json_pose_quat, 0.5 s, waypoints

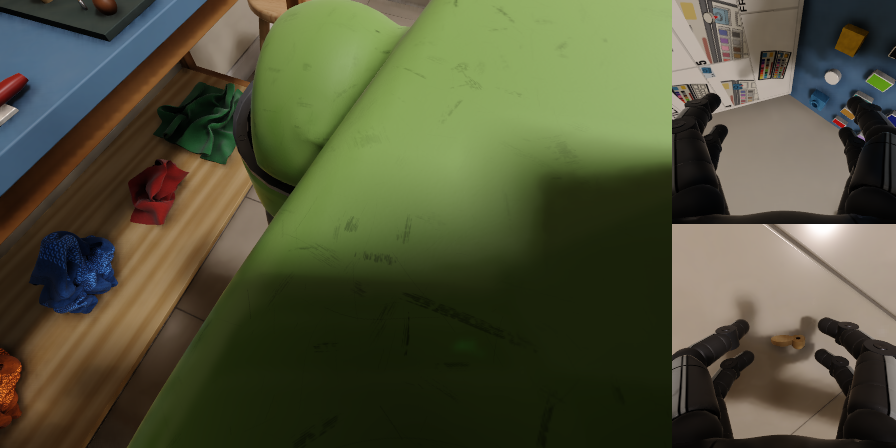R 125 -599 54, 0 0 -100, -40 92 0, 67, tips 19 -41 147, 18 42 147, -18 42 147, -18 -41 147. L 649 202 899, 61 44 -66, -76 10 -64, 125, tips 18 70 147, 18 -70 146, -18 -70 147, -18 70 147. Base. Head -77 66. Camera 46 -59 931, 9 -40 -91, -97 -23 0
{"right": {"position": [0.125, -0.599, 0.054], "rotation": [0.001, 0.202, -0.979, -0.002], "gripper": 0.067, "thumb": [0.019, -0.041, 0.147], "index": [0.018, 0.042, 0.147], "middle": [-0.018, 0.042, 0.147], "ring": [-0.018, -0.041, 0.147]}, "left": {"position": [0.649, 0.202, 0.899], "rotation": [0.407, -0.665, 0.622, -0.079], "gripper": 0.125, "thumb": [0.018, 0.070, 0.147], "index": [0.018, -0.070, 0.146], "middle": [-0.018, -0.070, 0.147], "ring": [-0.018, 0.070, 0.147]}, "base": [0.000, 0.000, 0.000], "head": [-1.336, 1.151]}

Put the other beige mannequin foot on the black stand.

{"right": {"position": [0.124, -0.592, 0.046], "rotation": [0.113, 0.193, -0.974, 0.021], "gripper": 0.066, "thumb": [0.019, -0.042, 0.147], "index": [0.018, 0.041, 0.147], "middle": [-0.018, 0.041, 0.147], "ring": [-0.018, -0.040, 0.147]}, "left": {"gripper": 0.124}, "head": [-1.333, 1.150]}
